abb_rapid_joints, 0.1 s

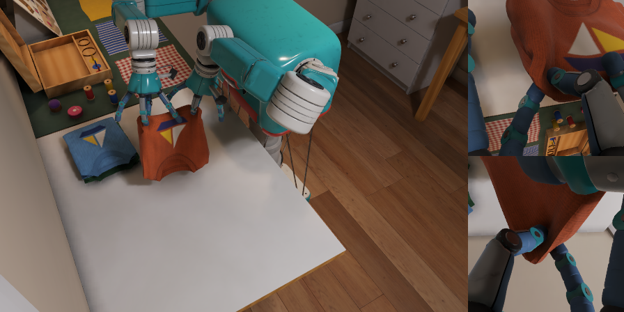R joints 104 20 -60 81 87 -83 25, 462 107 253, 23 34 -91, 47 78 41, 4, tips 0 -7 124, 84 0 118, 0 11 124, -75 0 122. L joints 120 65 -79 133 -71 76 140, 334 131 251, 26 -11 -96, 67 73 10, 3, tips 0 9 124, 75 0 122, 0 -7 124, -75 0 122. Torso joints 369. Base. Camera 642 866 982, -33 -56 -76, -87 50 0
T_ROB_R: MoveAbsJ [103.7,19.8,-59.9,81.1,87.1,-83.2,25.4], vmax, fine, tool0;
T_ROB_R: g_MoveTo 4.3;
T_ROB_R: Set_thumb [0.0,-6.6,124.1];
T_ROB_R: Set_index [83.9,0.0,118.2];
T_ROB_R: Set_middle [0.0,11.1,124.5];
T_ROB_R: Set_ring [-75.3,0.0,121.7];
T_ROB_L: MoveAbsJ [120.3,65.4,-79.3,133.2,-70.8,75.8,140.2], vmax, fine, tool0;
T_ROB_L: g_MoveTo 3.1;
T_ROB_L: Set_thumb [0.0,9.0,123.6];
T_ROB_L: Set_index [75.5,0.0,121.9];
T_ROB_L: Set_middle [0.0,-7.4,123.8];
T_ROB_L: Set_ring [-75.1,0.0,122.0];
Set_torso [369.2];
Set_base [0.0,0.0,0.0];

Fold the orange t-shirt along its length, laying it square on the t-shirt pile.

T_ROB_R: MoveAbsJ [103.8,19.8,-59.9,81.4,87.1,-83.2,25.7], vmax, fine, tool0;
T_ROB_R: g_MoveTo 0.0;
T_ROB_R: Set_thumb [0.0,7.4,115.9];
T_ROB_R: Set_index [84.7,0.0,118.0];
T_ROB_R: Set_middle [0.0,-8.8,112.7];
T_ROB_R: Set_ring [-75.4,0.0,121.5];
T_ROB_L: MoveAbsJ [120.5,65.7,-79.2,133.6,-70.6,75.8,140.5], vmax, fine, tool0;
T_ROB_L: g_MoveTo 0.0;
T_ROB_L: Set_thumb [0.0,-3.7,116.4];
T_ROB_L: Set_index [74.9,0.0,121.5];
T_ROB_L: Set_middle [0.0,11.3,111.8];
T_ROB_L: Set_ring [-75.2,0.0,122.4];
Set_base [-8.3,-2.7,2.4];
